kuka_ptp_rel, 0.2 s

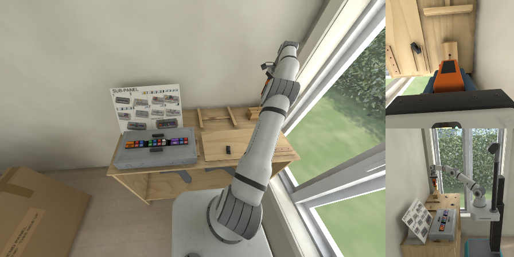R joints 32 55 36 0 88 57, 672 -388 246, 2 -2 -100, 100 2 2, 42. Torso joints 545. Base. Head -5 49. Camera 1 143 694, 65 -6 -76, -9 -100 0

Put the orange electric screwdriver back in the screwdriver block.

PTP_REL {A1 -0.11, A2 1.43, A3 -1.12, A4 -0.08, A5 0.61, A6 0.11}
GRIP(30.2)
